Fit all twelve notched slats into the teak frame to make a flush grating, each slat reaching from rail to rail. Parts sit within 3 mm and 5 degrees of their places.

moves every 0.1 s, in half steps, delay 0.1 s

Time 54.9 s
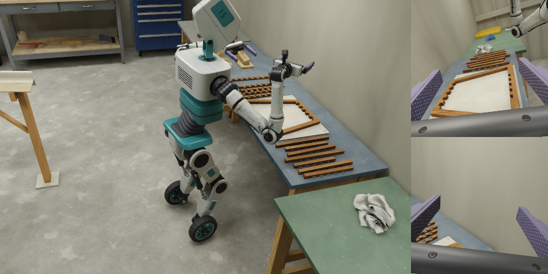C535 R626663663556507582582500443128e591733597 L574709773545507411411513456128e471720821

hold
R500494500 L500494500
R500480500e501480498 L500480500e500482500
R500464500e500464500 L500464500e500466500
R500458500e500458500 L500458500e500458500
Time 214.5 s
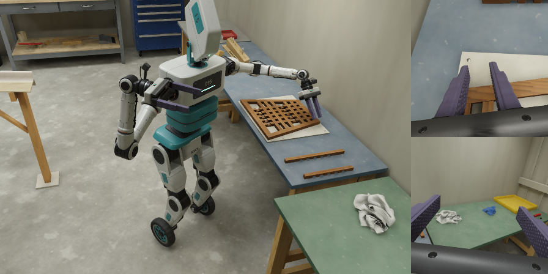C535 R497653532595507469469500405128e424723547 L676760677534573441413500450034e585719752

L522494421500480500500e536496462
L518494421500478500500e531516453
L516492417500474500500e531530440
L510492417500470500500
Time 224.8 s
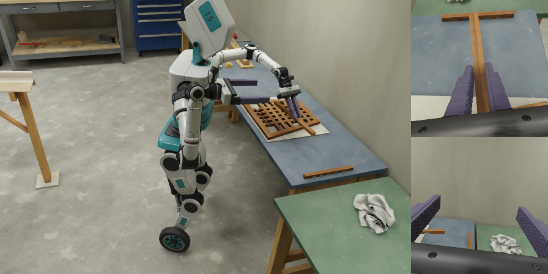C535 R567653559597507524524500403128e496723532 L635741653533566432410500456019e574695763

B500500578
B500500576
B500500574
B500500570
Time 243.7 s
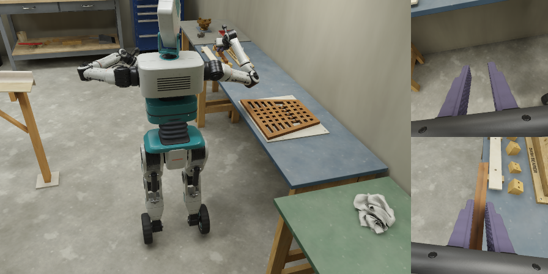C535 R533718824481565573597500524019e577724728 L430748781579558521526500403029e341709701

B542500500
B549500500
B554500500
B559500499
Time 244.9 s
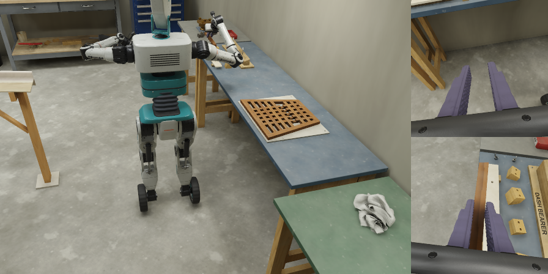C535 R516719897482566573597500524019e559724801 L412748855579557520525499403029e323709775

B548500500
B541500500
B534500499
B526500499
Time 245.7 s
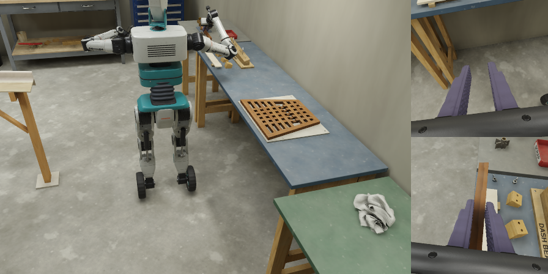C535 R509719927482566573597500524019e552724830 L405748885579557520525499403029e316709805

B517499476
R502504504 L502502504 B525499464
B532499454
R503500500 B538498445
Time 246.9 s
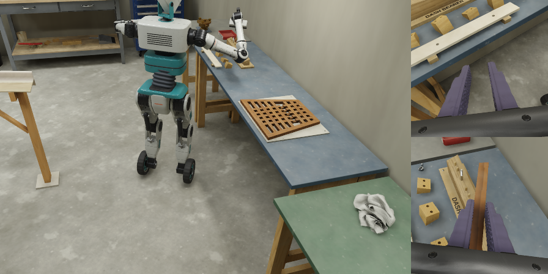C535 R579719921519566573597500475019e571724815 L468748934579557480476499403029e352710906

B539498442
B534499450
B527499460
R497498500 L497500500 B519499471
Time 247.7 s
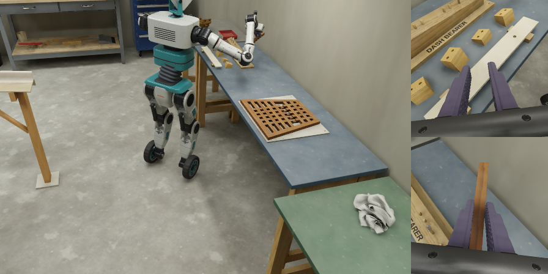C535 R611719906536566566588500452019e577724805 L507748945572557461453499412029e387709947

hold
hold
R508506473500510500500
R515512441500520500500
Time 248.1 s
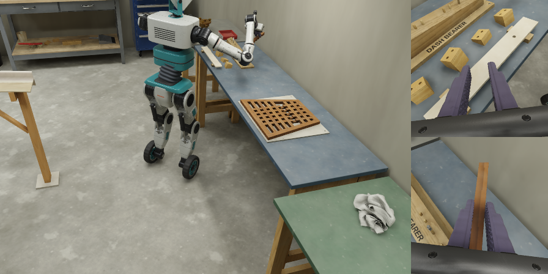C535 R611719906536566566588500452019e577724806 L506748945572557461453499412029e387709946

R522516419500528500500
R529520409499534502500e478518450
R535522406497536500500e474526458
R536522404497536500500e471530465
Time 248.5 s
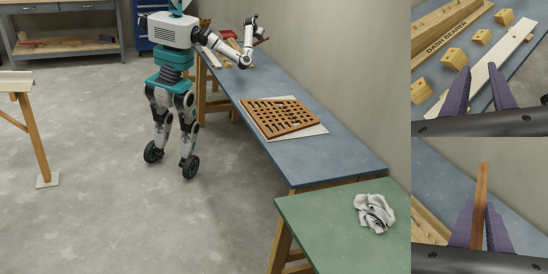C535 R616722890549565558576501435019e574727794 L506748945572557461453499412029e387709946

R537522402499536502500
R538522401499536502500
R538522401497536500500
R538522401497536500500
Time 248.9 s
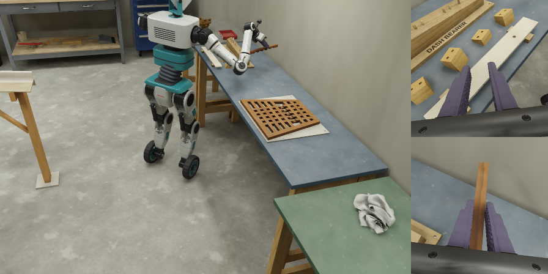C535 R624727868562566543556501417019e566734787 L506748945572557461453499412029e387709946

R537522400499534502500e472516468
R535520398499534502500e472508461
R532518399500534500500e473500459
R529518399498532499500e473498459
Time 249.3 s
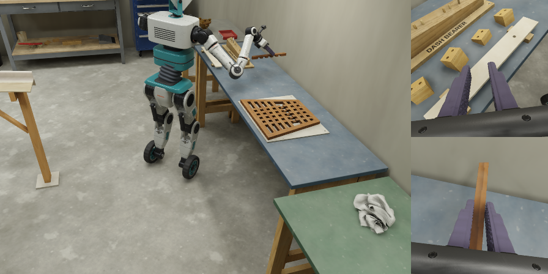C535 R633732846570567525533501406019e560738780 L506748945572557461453499412029e387709946

R528518398497532500500e474502468
R525518398499532502500e474494465
R523518397500530500500e473496469
R522516396500530500500e474502478
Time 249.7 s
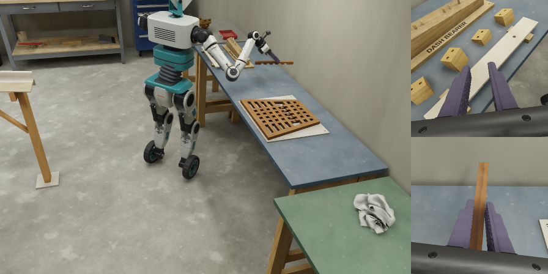C535 R639736823574567507509500400019e554738771 L506748945572557461453499412029e387709946

R519516396499530502500e477492470
R516514397497530500500e479490471
R513514397500530500500e476490472
R511516397500530500500e477486470
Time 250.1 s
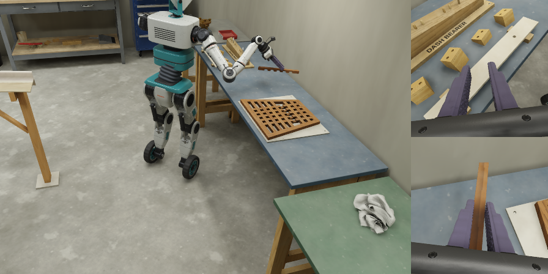C535 R644739800573567490486500401019e548737765 L506748945572557461453499412029e387710946

R509514396498528499500e479480469
R508514398500528500500e481480473
R505514398500528500500e485490483
R502514396500530500500e489500491
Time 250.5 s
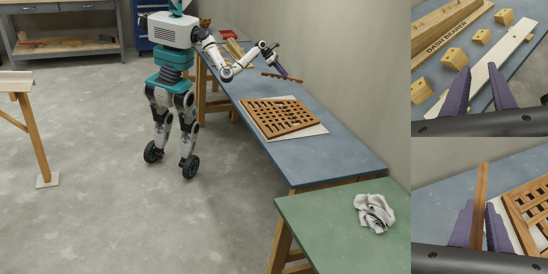C535 R646743776569567474465500406019e543733759 L506748945572557461453499412029e387709946

R500514394500530500500e489488484
R499514396499530502500e490478480
R498514398497530500500e495484486
R497516399498530499500
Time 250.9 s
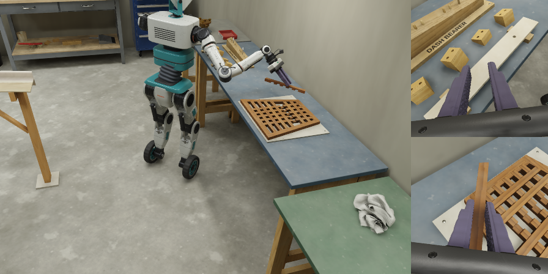C535 R646746753561568459444500417019e541730755 L506748945572557461453499412029e387709946

R492518398500532500500
R489518399500534500500e503482492
R490520401500534500500e509470489
R489520409500534500500e517478498
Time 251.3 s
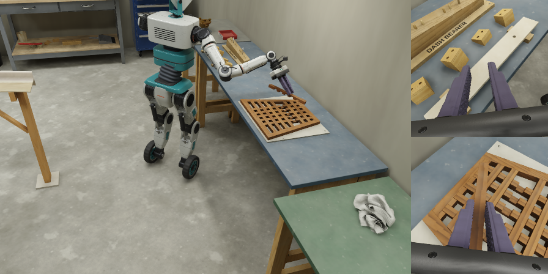C535 R645750730549568445426500433019e541728754 L506748945572557461453499412029e387709946

R489522419500534500500e525482504
R491524430498534499500e529476505
R490526444497536500500e536472510
R492528458500534500500e539472515
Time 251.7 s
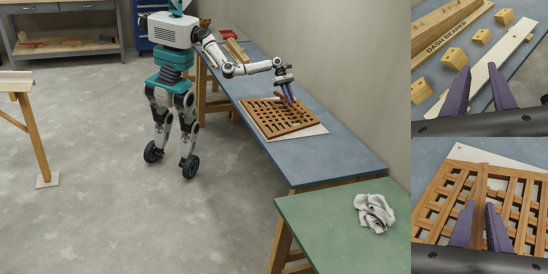C535 R643755711533568434411500455019e546723754 L506748945572557461453499412029e387710946

R495530476500522500500e527478511
R499528492500510500500e515484504
R498516499e506492499
R499506502
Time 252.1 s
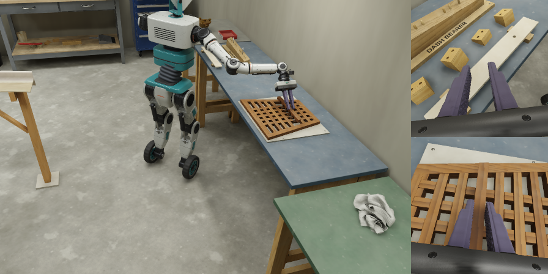C535 R642762704520567429404500472019e553718756 L506748945572557461453499412029e387709946

hold
R500500500
hold
R500504500
R500510500
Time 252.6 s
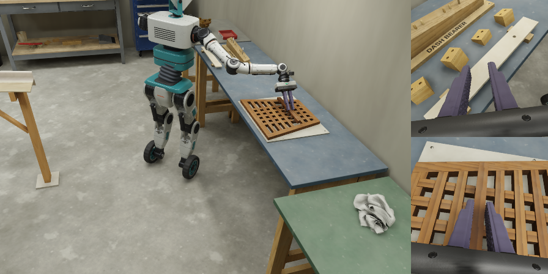C535 R641763705520568429404500472019e553717756 L506748945572557461453499412029e387709946

R500514500
R500514500
R501508496
R502504491
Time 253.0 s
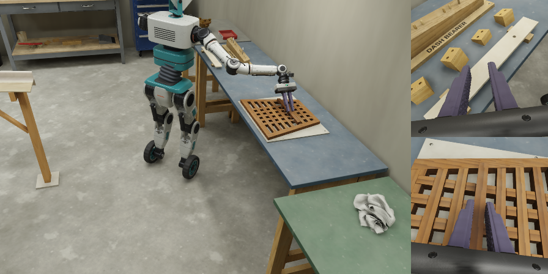C535 R642765704520568429404500472019e553718757 L506748945572557461453499412029e387709946

R502504497498500499500
R502508497496500499500
R501510498
R500510500498500499500
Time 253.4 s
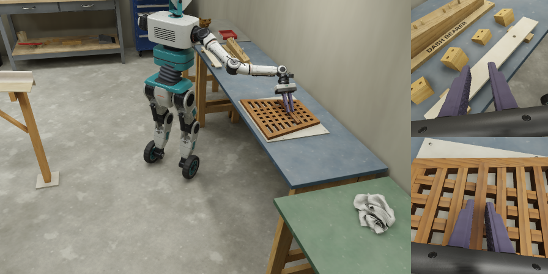C535 R642766704520567428404500473019e553718757 L506748945572557461453499412029e387709946

hold
hold
hold
R498506499498498499500
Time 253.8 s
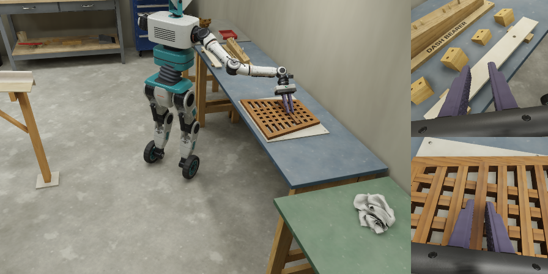C535 R642768704521566428404500473019e553719757 L506748945572557461453499412029e387709946

R498512499e495496494
R498512499499498502500e499490494
R500508500e502490497
R500508500
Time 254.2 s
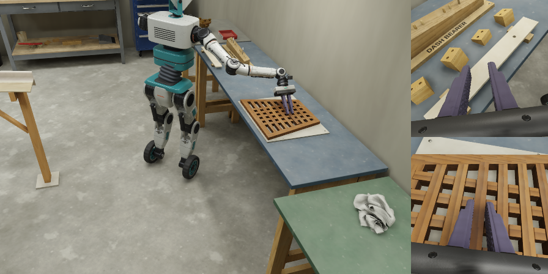C535 R641769704521566428404500472019e552718756 L506748945572557461453499412029e387709946

R501504498500500500510
hold
R498502499
hold
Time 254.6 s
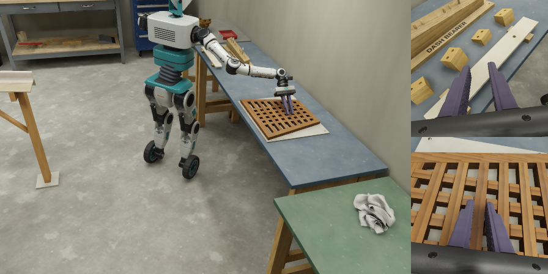C535 R642770704521566428404500472019e553717756 L506748945572557461453499412029e387709946

hold
hold
R502496501
R502482501
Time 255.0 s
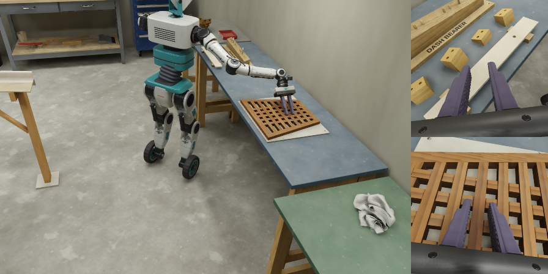C535 R641770704521566428404500472029e552718756 L506748945572557461453499412029e387709946

R503464502
R517448518503496500500
R534438538504494501531
R542432550503492502500
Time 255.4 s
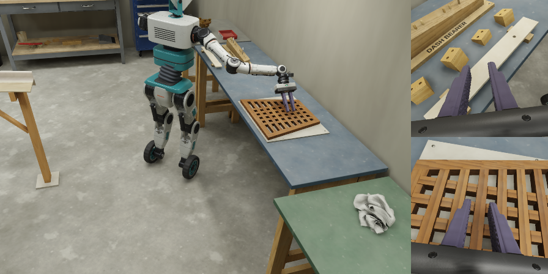C535 R643763706522566429404500470029e553715756 L506748945572557461453499412029e387709946

R544430551502492501500
R540428550500492500500
R535424550500490500500
R527420551500486500500
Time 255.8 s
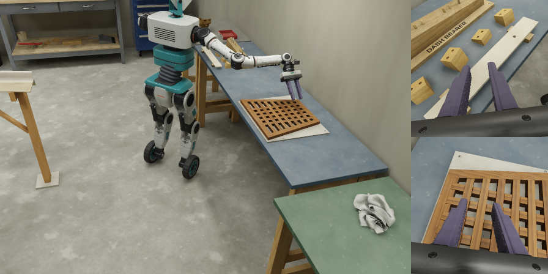C535 R652748717526568431407500464052e560709759 L506748945572557461453499412029e387709946

R515418549498484499500
R498418546498482499500
R481420541497478500500e483512487
R458428531496476499500e466532479
